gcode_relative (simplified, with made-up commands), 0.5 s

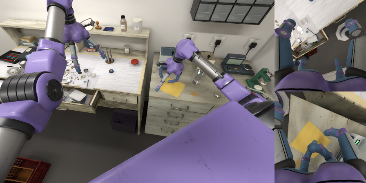R 536 -499 59, 18 11 -98, 46 -89 -2, 92, tips 0 -138 164, 30 0 179, 0 -26 114, -30 0 179. L 737 -32 272, 0 0 -100, -43 -90 0, 195, tips 0 110 179, 110 0 179, 0 -110 179, -110 0 179. Camera 87 -35 674, 56 -29 -78, -46 -89 0

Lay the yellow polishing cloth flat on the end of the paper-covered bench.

T1 G91 G1 X-19.6 Y-17.1 Z-16.6 A-5.6 B8.9 C0.4 S92.4
T2 G91 G1 X0.0 Y0.1 Z0.0
